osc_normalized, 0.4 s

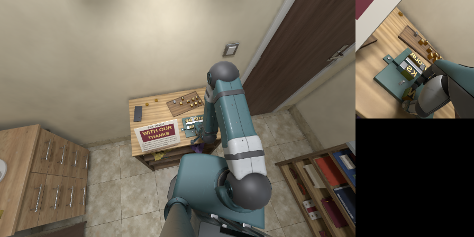R 382 146 31, 0 -4 -100, 90 43 -2, 16, tips 15 24 124, 15 67 125, 7 44 64. Base. Head 14 63. Camera 1 188 950, 44 11 -89, 24 -97 0

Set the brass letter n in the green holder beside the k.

[-0.003, 0.008, 0.007, -0.108, -0.062, 0.197, 0.67, 0.000, 0.000, 0.000, 0.000, 0.007, 0.000, -0.006, 0.000, 0.037, 0.000, 0.000, 0.000, 0.000, 0.000]
